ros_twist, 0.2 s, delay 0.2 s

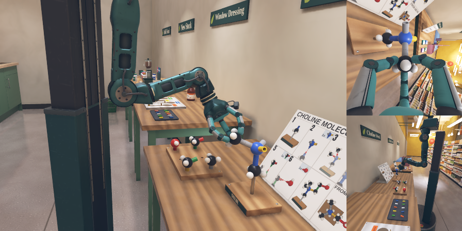R 415 9 214, 54 -64 -55, -19 -72 66, 35, tips 0 -24 152, 23 14 152, -23 14 152. Base. Camera 365 -790 489, -18 95 -26, 98 19 2

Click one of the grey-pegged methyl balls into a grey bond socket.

twist: {linear: {x: 0.007, y: 0.003, z: 0.002}, angular: {x: 0.00, y: 0.00, z: 0.00}}
gripper: {position: 0.023}
thumb: {thumb_x: 0.000, thumb_y: -0.065, thumb_z: 0.025}
index: {index_x: 0.085, index_y: 0.040, index_z: 0.035}
middle: {middle_x: -0.085, middle_y: 0.045, middle_z: 0.036}
cmd_vel: {linear: {x: 0.000, y: 0.000}, angular: {z: 0.00}}
